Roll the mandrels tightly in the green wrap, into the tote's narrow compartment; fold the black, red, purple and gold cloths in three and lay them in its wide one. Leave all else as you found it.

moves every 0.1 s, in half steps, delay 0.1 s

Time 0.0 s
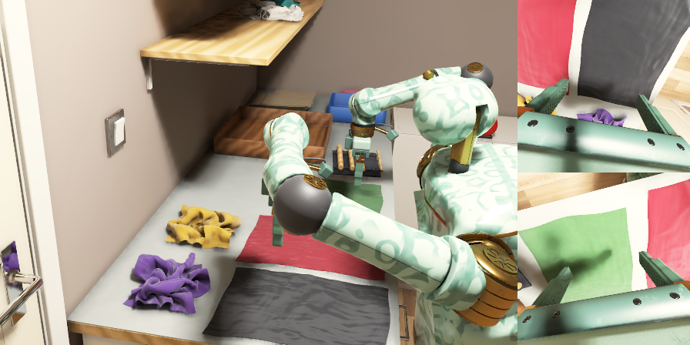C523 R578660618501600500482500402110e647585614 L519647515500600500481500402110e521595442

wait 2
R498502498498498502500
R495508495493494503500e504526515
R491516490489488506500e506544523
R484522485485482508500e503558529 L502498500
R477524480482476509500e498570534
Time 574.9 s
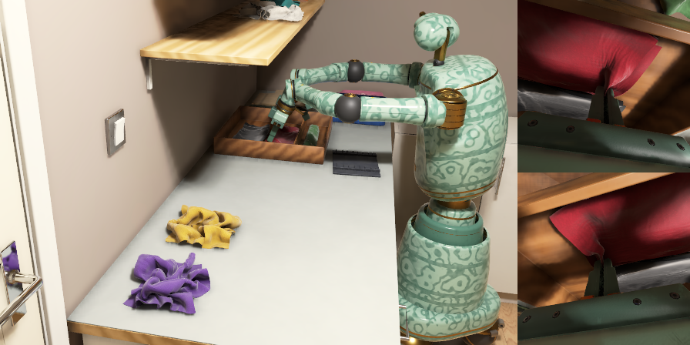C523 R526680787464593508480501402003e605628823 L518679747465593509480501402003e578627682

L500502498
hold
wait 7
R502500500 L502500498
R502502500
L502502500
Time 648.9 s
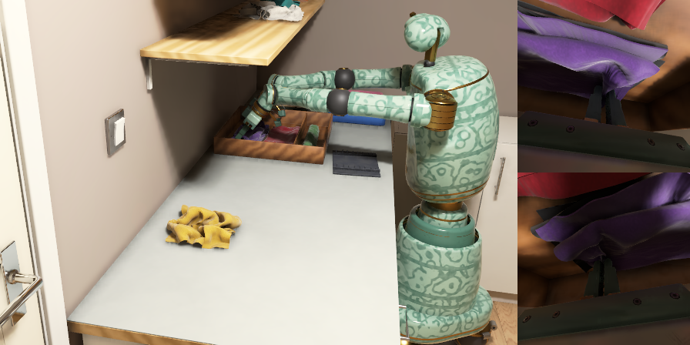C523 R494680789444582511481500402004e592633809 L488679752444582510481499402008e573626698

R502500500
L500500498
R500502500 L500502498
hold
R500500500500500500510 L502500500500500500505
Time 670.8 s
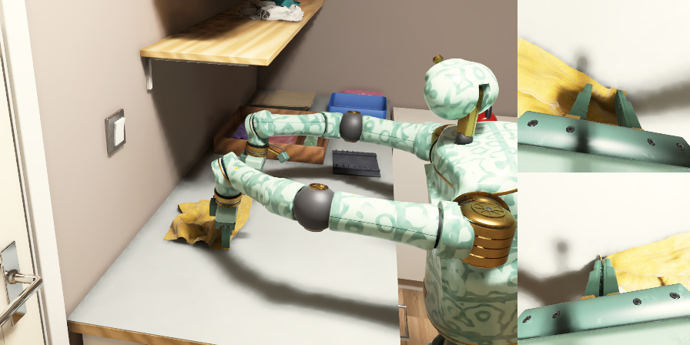C523 R502681631490600502483501402002e576631650 L487683567498598522493522403037e534624499

hold
hold
hold
R501500494 L502506498488504502500
R500500490500500502500 L502508498477508506497
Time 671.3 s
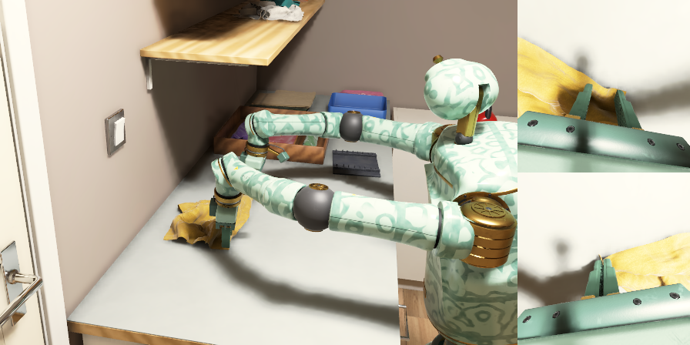C523 R502681631490600502483501402002e576631650 L487683567498598521492521403037e534624499

R498500488 L502508498470508507500
R498498488 L502506498472506508500
L502502498483504505500
hold
R500498498
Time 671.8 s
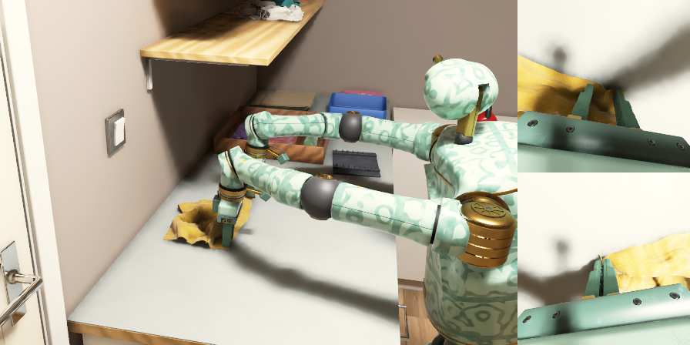C523 R501681629490599502483500402002e576631649 L488684567494600501486500401034e538624511

L500500500
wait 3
L500502500
hold
L500504500
R500500500
hold
L500506500
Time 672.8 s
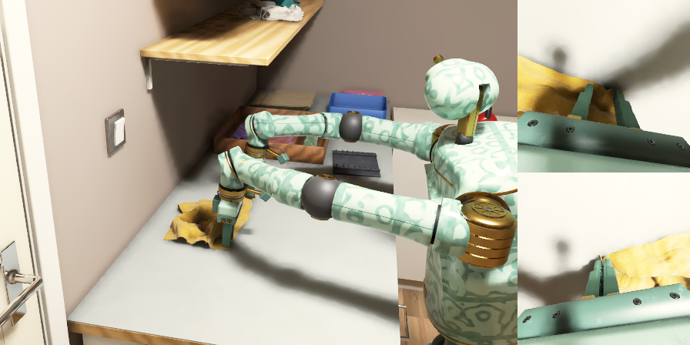C523 R501681629490599502483500402002e575631649 L488684567494600501486501401034e539625511

hold
L500504500500500500497
hold
L500506502
hold
L500504500500500500496
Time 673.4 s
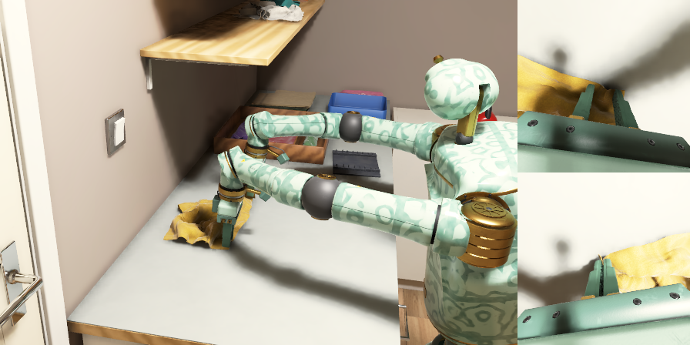C523 R501681629490599502483500402002e575631649 L488684567494600501486501401031e539625512

L500504502
L500506502500500502496
L502504502
L502504502500500500496
hold
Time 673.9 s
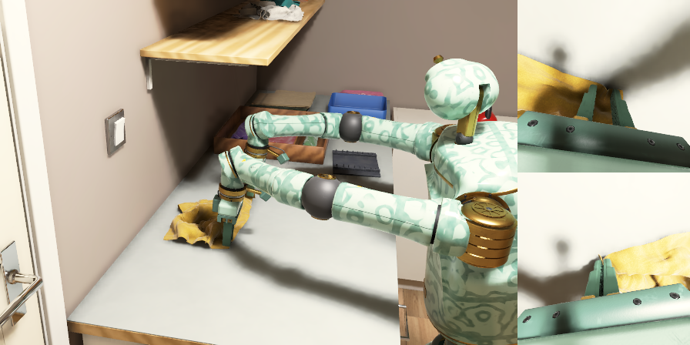C523 R501681629490599502483500402002e575631649 L488684568493600502486501401021e539625512

L502506502
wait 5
L502504502
hold
hold
hold
L502506502500500500496
hold
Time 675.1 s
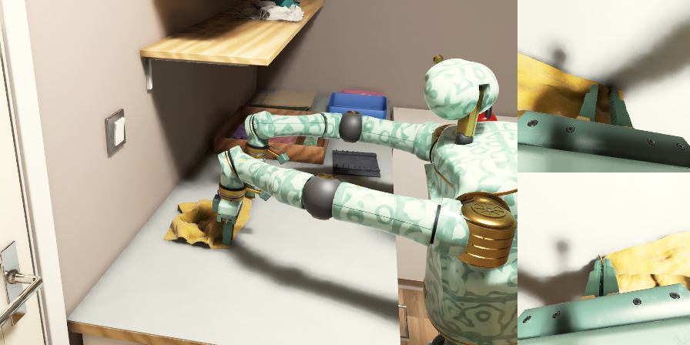C523 R501681629490599502483500402002e575631649 L488684568494600501486500401020e539625513

L502506502500500500496
hold
hold
hold
L500504500
hold
hold
L500506500
hold
hold
hold
hold
hold
L500504500
hold
L500506500
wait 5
L500504500
hold
L500506500
hold
hold
hold
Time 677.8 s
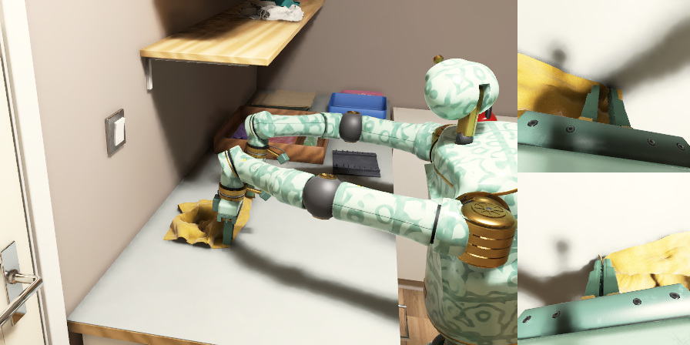C523 R501681629490599502483500402002e575631649 L488685568494600501486500401016e539625513

hold
hold
L500504500
hold
L500506500
hold
hold
hold
hold
hold
L500504500
hold
L500506500
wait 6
L500504500
hold
L500506500500500500495
L502506502
hold
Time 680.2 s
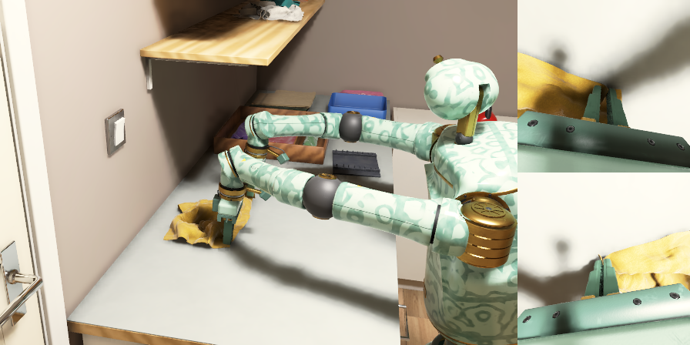C523 R501681629490599502483500402002e575631649 L488685568494600501486500401012e539625513

hold
L502504502500500500497
hold
L502506502500500500497
hold
L501506504500500500497
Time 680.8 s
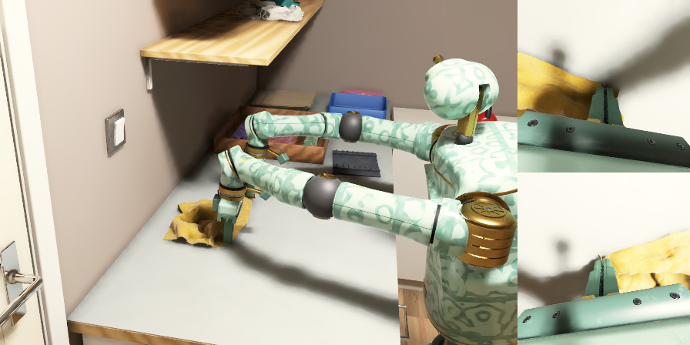C523 R501681629490599502483500402002e575631649 L488685568494600501486500401002e540625514

hold
L501506504
L501506504502500500504
hold
hold
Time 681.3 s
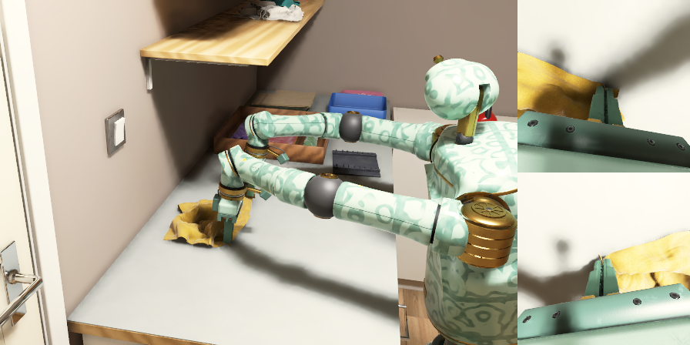C523 R501681629490599502483500402002e575631649 L488685568494600501487500401002e540625515

hold
hold
R502496498500500502500 L504496503502502502500
R507492497499500504500 L508488499501502504500
R511484496501500506500 L515476492501502508500
R513478492501500508500 L520464487502502511500
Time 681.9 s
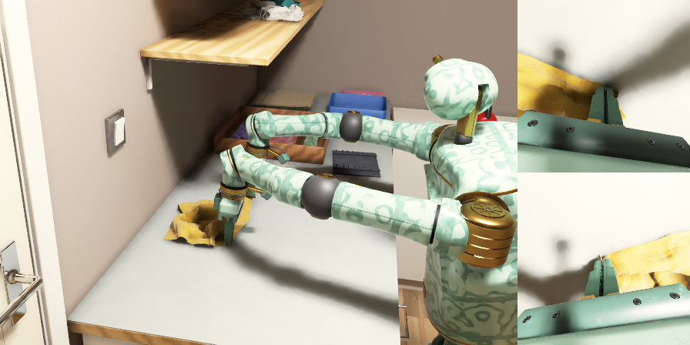C523 R502680628488599502483500401002e576631650 L488684569492600501486500401002e538624511

R516476488503500509500 L523458483504502511500
R518472487502500511500 L523456482503500509500
R523462482502498511500 L528450476502500511500
R528452476502496512500 L535442471504498513500
R534438463504494515500 L545432463506496515500
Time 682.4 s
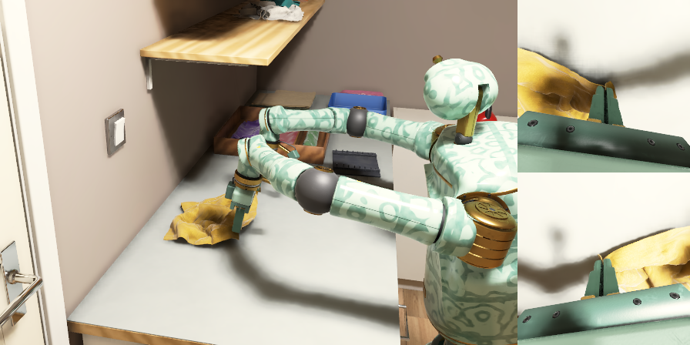C523 R506673625479598504483500401002e581628655 L494673564481598504485501401002e534613496

R540426456505494517500 L550426455505496517500
R538418452507494517500 L553422450505494517500
R535416449506492515500 L551420448506492515500
R525422449506492513500 L547424447504492513500
R514428452505492509500 L543432450502492511500
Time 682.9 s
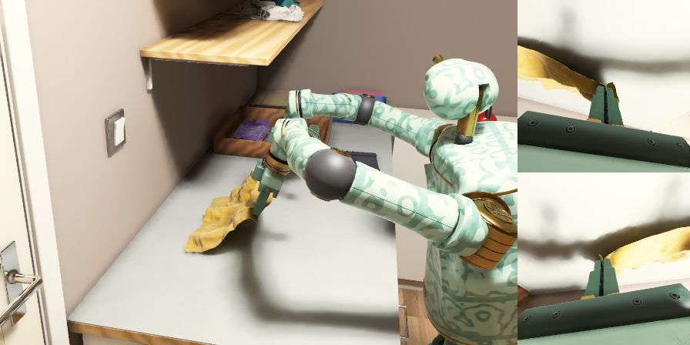C523 R515654614464593507489503401002e586619658 L506653552465593508489505401002e537596476

R501436456505490507500 L536438453503492507500
R493440456505488505500 L532440455504490503500
R489442454506488503500 L528440454506488503500
R488442451508486503500 L526442454506488503500
R488446449508486503500 L526444454506488501500
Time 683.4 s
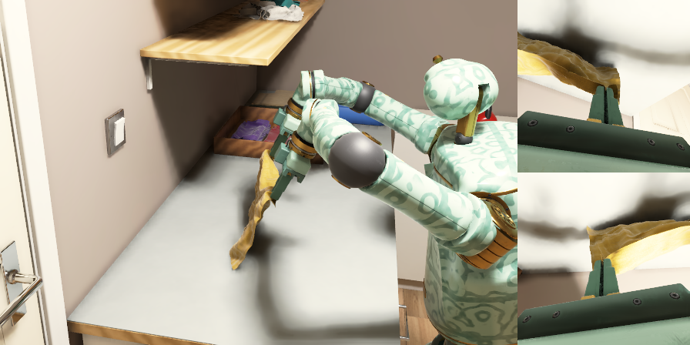C523 R515637602458591508498508400002e581608652 L516637540458590509497508400002e545584462

R488450451508486501500 L524448455506486501500
R487456455508486501500 L521454461506488501500
R488462462506488501500 L518462464504490501500
R491470468504490501500 L515470472504490499500
R494478477504492501500 L509478479504492499500
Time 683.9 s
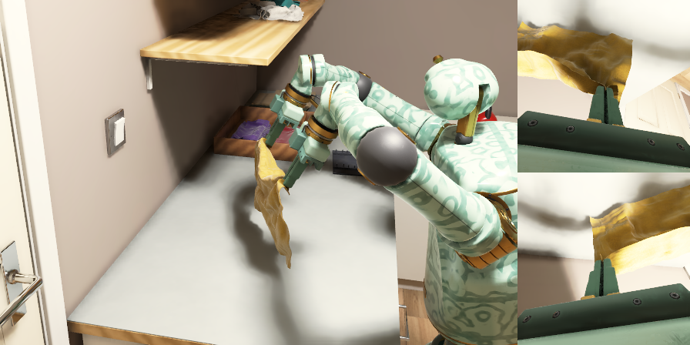C523 R512625590456589509511515402002e574599641 L521624528456589509507514401002e554577451

R498488488 L504488490
hold
hold
L502500500
hold
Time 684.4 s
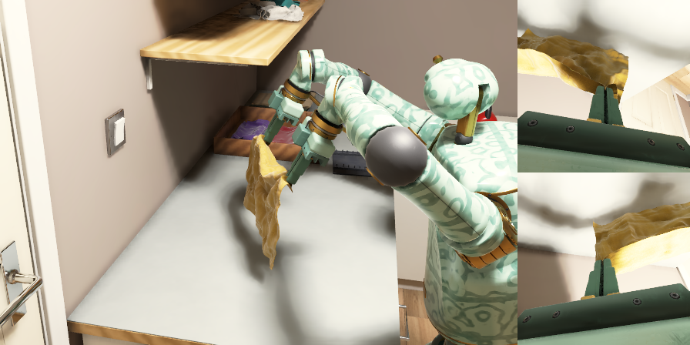C523 R511622587456589509514516402002e573597638 L522621526456589509510515402002e556577448

hold
hold
hold
hold
hold
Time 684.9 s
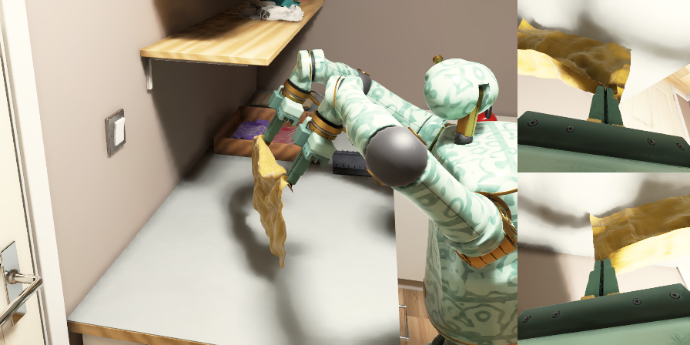C523 R511622587456589508514516402002e573597638 L522621525456589509510516402002e556577448

hold
hold
hold
hold
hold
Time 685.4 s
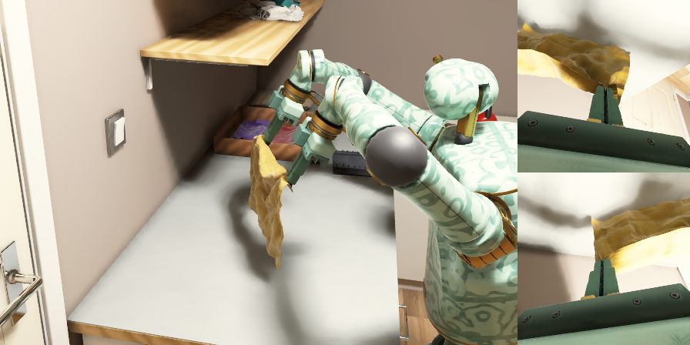C523 R511622587456589509514516402002e573597638 L522621525456589509510516402002e556577448

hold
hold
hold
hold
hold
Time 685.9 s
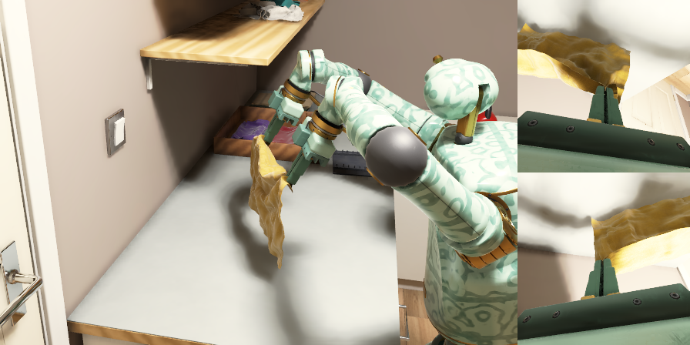C523 R511622587456589509514516402002e573597638 L522621525456589509510516402002e556577448

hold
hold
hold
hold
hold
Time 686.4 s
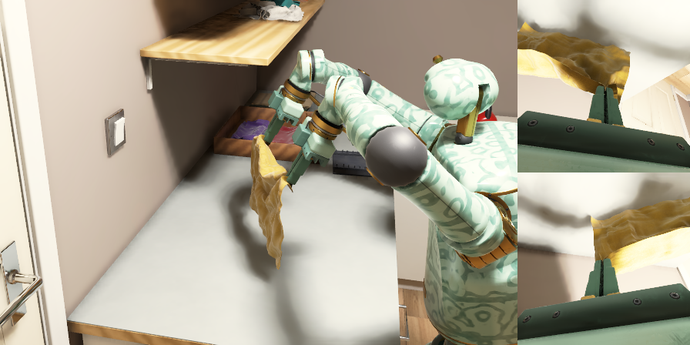C523 R511622587456589509514516402002e573597638 L522621525456589509510516402002e556577448

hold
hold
R494498489504492501500 L510498491502496498500
R483498477506484499500 L519498483505492497500
R477500466508478499500 L527498474507488497500e508508475
R476500460508476499500 L531498473509486495500e509512469
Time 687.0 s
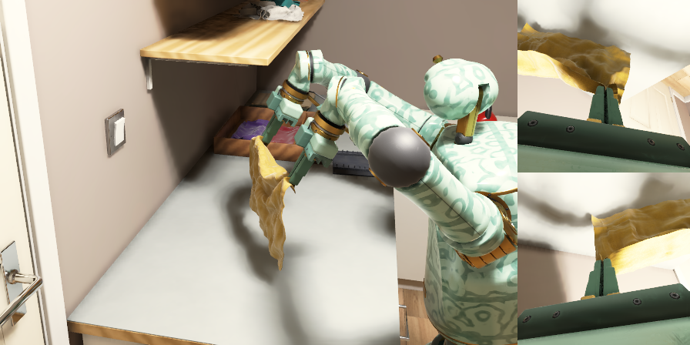C523 R509622584456589508520518404002e571597635 L524621524456589510513517402002e557576446

R473500455508472499500 L535498473509486493500e509514467
R474500451508470499500 L537498474509486493500e509516469
R476500449506470499500 L536498476509486493500e512510474
R478500450504472501500 L535498481510486491500
R482498450502472502500 L534498487510488491500
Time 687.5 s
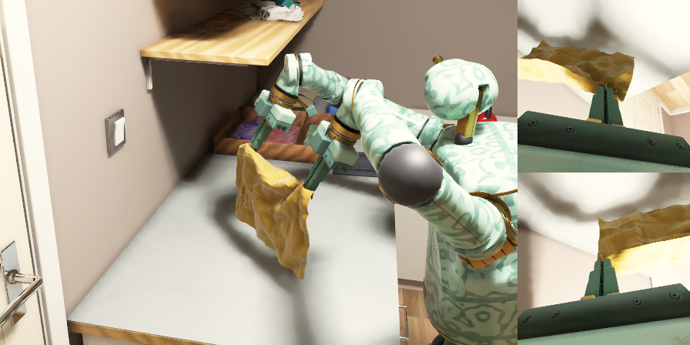C523 R502622572456590503543524413002e565601625 L533621517459591512526524407002e560580438

R486502451500472502500 L534500491510490491500
R486502451500472502500e481524465 L532502493510490491500
R484502449500472502500 L530502493508490491500
R486502447499472504500 L529502495508490491500
R486504449499472506500 L529504495510492489500
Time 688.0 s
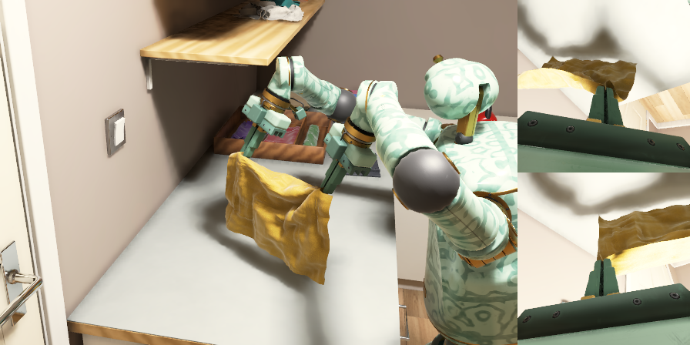C523 R497623559455589492564526428002e560606615 L541621514465592516538529412002e564580433

R486504451501472504500 L527504494510492489500
R488504449501472504500 L525504496508492491500
R493506446499470504500 L527506498506490491500
R495510444497470506500 L528510503504492490500
R497514445497470506500 L529514509504492490500
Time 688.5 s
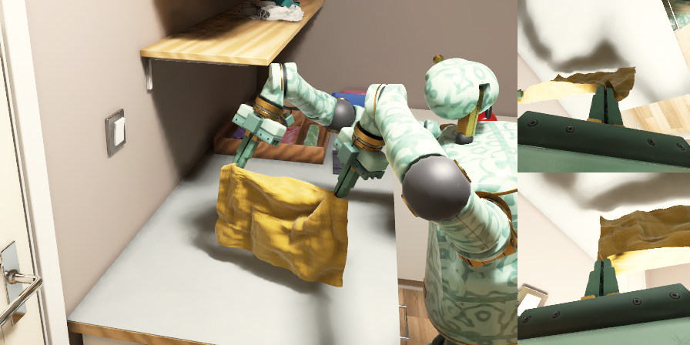C523 R493624545456588480580528447002e557610605 L548623513471594520548532418002e567581429

R499518445497470504500 L526516514505492493500
R501518456497474504500 L523518518503492492500
R503520470499480504500 L518520523504494490500
R503522494502488500500 L514522529506494491500
R504524511505492497500 L511524534506494491500
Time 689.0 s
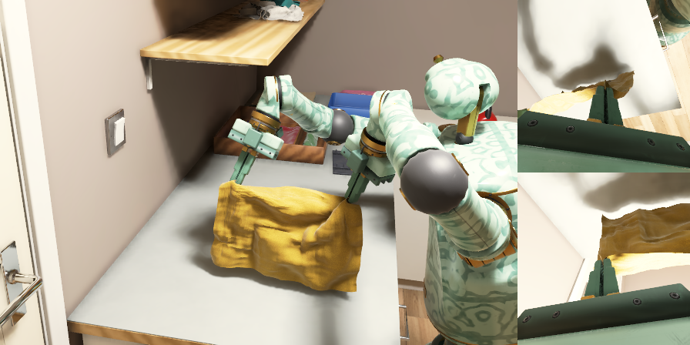C523 R492628533459586469589530466002e556616599 L554627516477595521555531422002e566579432

R508526528509494495500 L512526538504494490500
R510530540511496494500 L513530545504494488500
R512534549514496490500 L512534551506494489500
R514536553516496488500 L512536553506496489500
R514536553516498490500 L512536553506496491500e475492551
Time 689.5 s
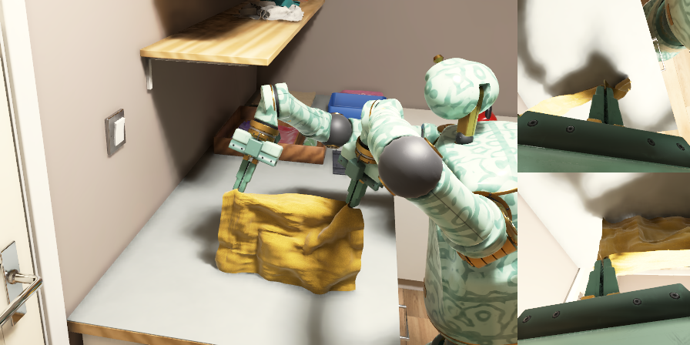C523 R494637540465590473593528475002e556619603 L557636528486596524563527427002e559578442

R511536555512500490500 L512536553504494490500
R512538553510500489500 L514538553504494488500
R512540553508498489500 L512540553506494489500
R512544553508498487500 L511542555506494489500e475508557
R513546557506500487500 L511544555504494488500e482500562
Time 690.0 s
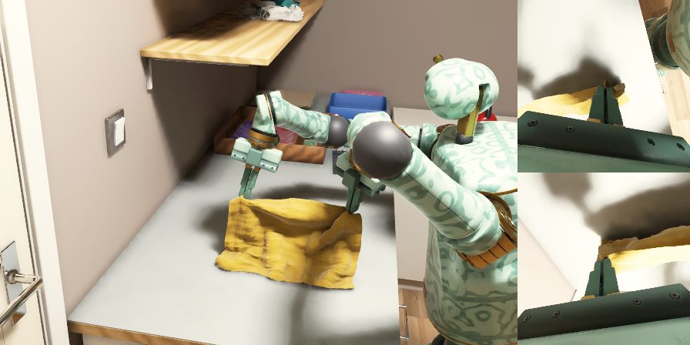C523 R497647554474595483595522479002e557623612 L560646542494596527569523431002e551577457

R513546559506500489500 L511546557504494488500e487498567
R513546559506500489500 L513546557504494488500e489500569
R513548555506500489500 L511546557504496488500e487506567
R511546557506500491500 L511546557504496488500e489512569
R511546558508500491500 L511546557502496488500e494510572
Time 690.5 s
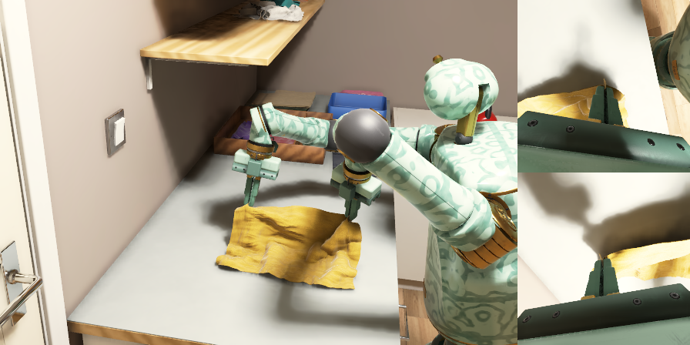C523 R501660569485598488597513480002e559630622 L563659557503596529574517435002e547578475

R513546557506500491500 L511546557502498490500e504504576
R513546557506500491500 L511546557502498490500e508506576
R513546555505500493500 L509544554500498490500e504516572
R510542552505500493500 L508540552500498490500e494532560
R510536548505500493500 L508536548501498492500e490538549
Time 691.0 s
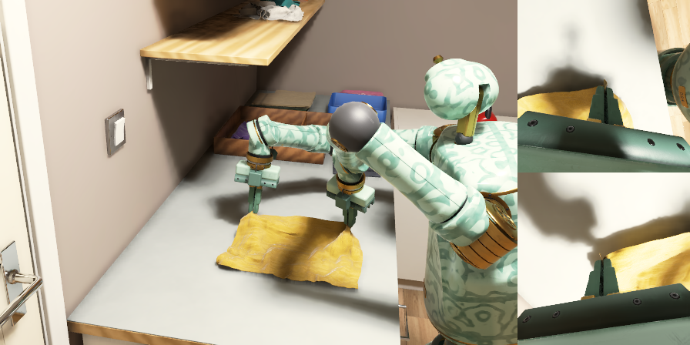C523 R504673585493599493598506481002e563636630 L567672572513595529577509437002e548581495

R509530542507500495500 L509532542499500492500
R508526538507500495500 L508526536497502493500
R507520530507500495500 L507520530497502493500
R506514523507500497500 L504516523
R504508511 L504508513498500498500
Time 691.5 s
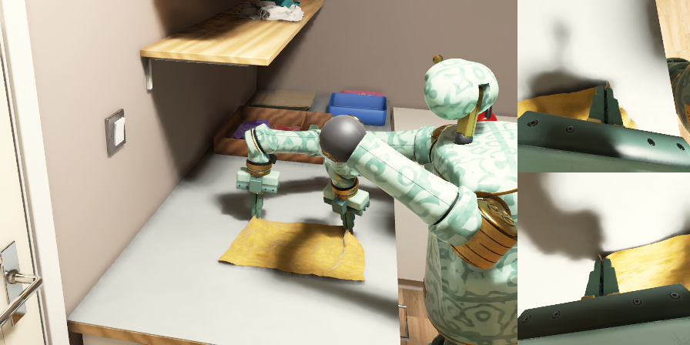C523 R506681595498600498598502481002e566640635 L569679582520594528577502437002e545591506

hold
hold
R500498500
hold
hold
R500502498500502498510 L500502498500500500510
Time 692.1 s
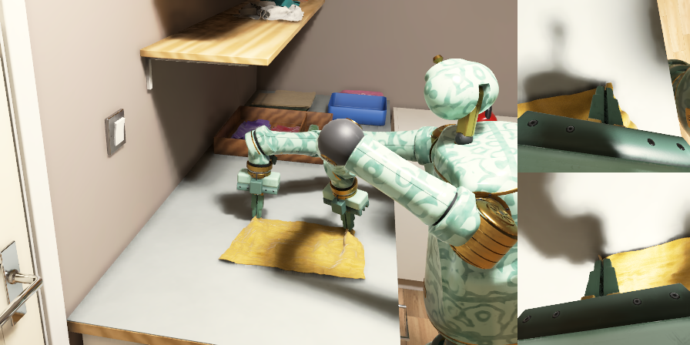C523 R506682597498600500598502481002e567640635 L569681585521594527577500437002e545593508

R500506498500502498512 L498506498500502500512
R500508500500502498500 L500506498
R502508500500502498510 L500504498500500500510
R502506498 L503502496502500498500
R500504498500500500510 L503502496502500498510
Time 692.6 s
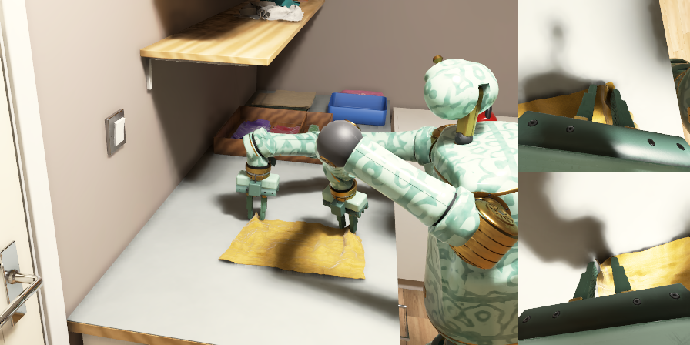C523 R506684597500600500598500479024e567641635 L569682584522594526577500436024e544594508

hold
R498500502 L506502499
R493500503 L513500496
R485500504 L518498491502500498500
R475498506 L524498488
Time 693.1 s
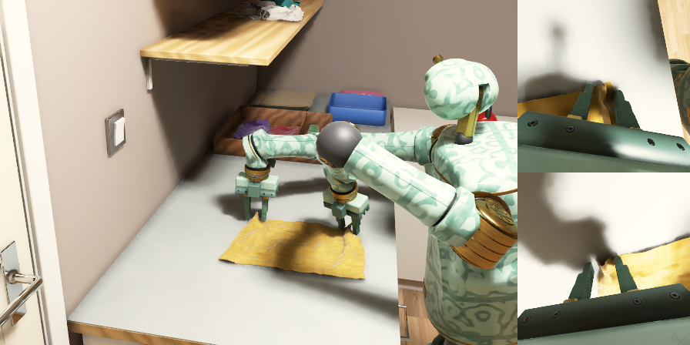C523 R506685597500600500598500479034e566641634 L570683584522594527577500436034e544594507

R466498507 L531498485
R462498508 L535498483
R463498506 L535498481
R471498505500500500500 L527500482
R481498505 L515498484500502500500e512480500
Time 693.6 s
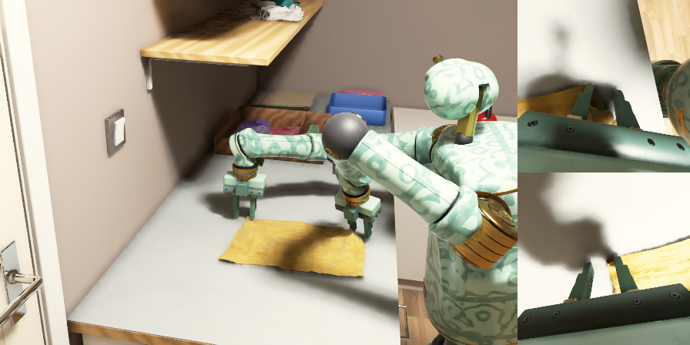C523 R497685599500600500598500479035e562640626 L577683580523593528577501436034e547589508

R491490505500506502500 L505490485498506500500
R498480500501512504503 L496478485498512502503
R502468498501518504500 L488466484495520503500
R504462499501524504500 L483458481495526505500
R504460499501528504500 L479456480495528505500
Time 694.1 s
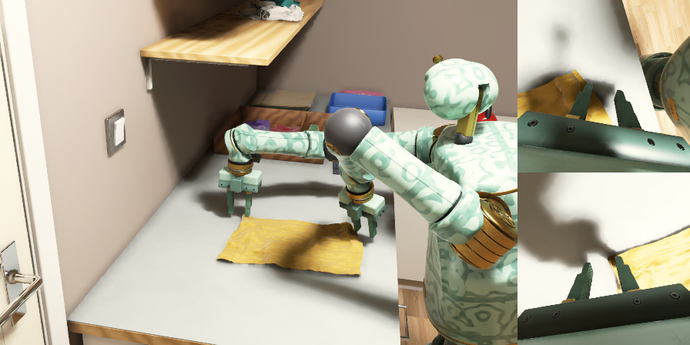C523 R494681600499600500596501471037e561637625 L578678575524594525571500430037e547586504

R504462499499530504500 L475458480495528507500
R505468497499530504500 L469464479493526507500
R506476499500530502503 L461468477492526509503
R508478499500530502500 L448470473492526513500
R509478497499532504500 L434470471493526515500
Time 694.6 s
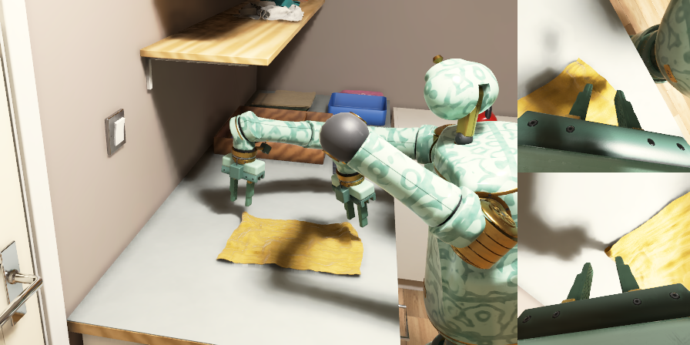C523 R495673600496600501585504447037e562632628 L570668570523596514551500414041e544586496

R511478496497534504500 L426472470493526517500
R511480496497534504500 L418474470493526517500
R511482496498534502500 L411476471493526519500
R511484496500534502500 L409478473493526519500
R511486496499534504500 L409480475493526517500
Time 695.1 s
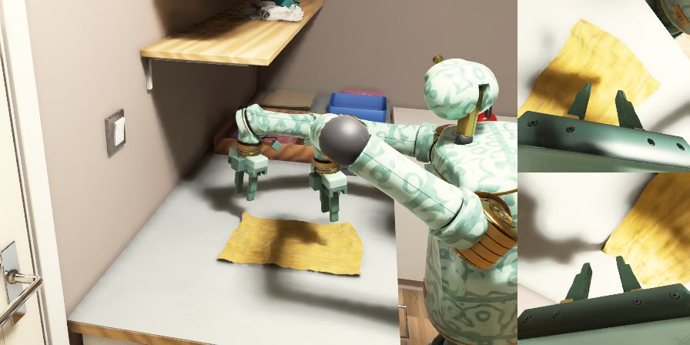C523 R497668599493600501566506425040e563627631 L552661563512599505531501405040e543586490

R511490498497534504500 L411484477495524515500
R511490498496534501500 L416490480498522514500
R511494496498534502500 L424494483498520512500
R509496495498534502500 L427498486498520510500
R509498495496534501500 L431502491501518508500
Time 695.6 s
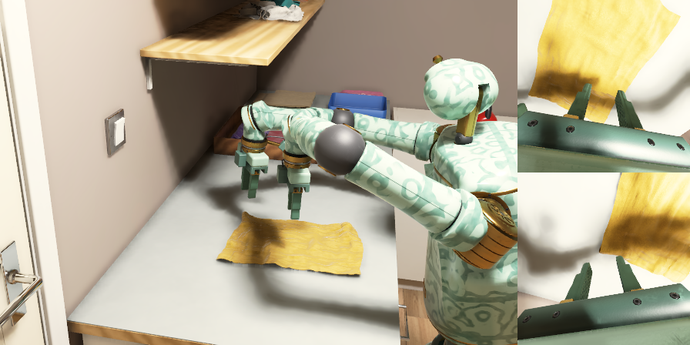C523 R500665598492600502536505407040e565624634 L526657557498600500507500400040e540589486

R509498495496534501500e505500507 L428506492501518506500
R511498496496536501500 L428510492499518506500
R509498495496536501500 L430514495499516506500
R509498497498534502500 L434514495501516506500
R509500497498532502500 L440514496501514504500
